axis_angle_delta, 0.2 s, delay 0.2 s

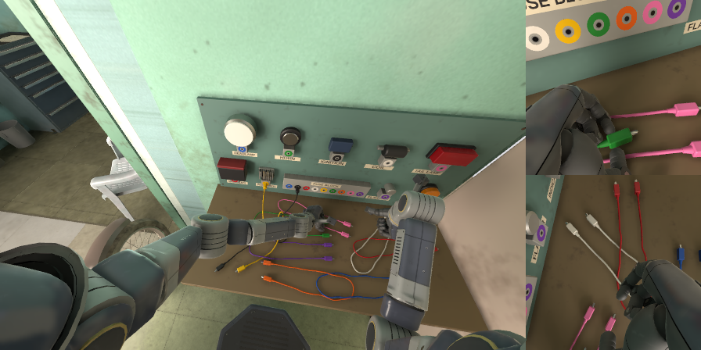R 478 -320 163, 49 43 -76, -17 -81 -56, 25, tips 17 19 106, 16 75 108, 7 43 74, -10 41 66, -21 39 59. L 520 -191 -1, 0 -52 -85, -100 5 -3, 10, tips 18 -27 106, 18 -60 108, 7 -43 75, -10 -40 66, -21 -40 59. Base. Camera 108 11 758, 64 10 -76, 15 -99 0

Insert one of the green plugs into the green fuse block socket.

right position: 0.1 0.0 -0.1; rotation: -0.85 0.52 0.03 0.1; gripper: 2.5; thumb: 0.0 0.0 0.0; index: 0.0 0.1 0.0; middle: 0.0 0.0 -0.1; ring: 0.0 0.0 0.0; little: 0.0 0.0 0.0
left position: 0.1 0.0 -0.3; rotation: 0.88 -0.32 0.35 0.2; gripper: 0.8; thumb: -0.1 0.2 0.1; index: 0.1 0.8 0.0; middle: 0.0 0.0 0.0; ring: 0.0 0.0 -0.1; little: 0.0 0.0 0.0
base: 0.0 0.0 0.0
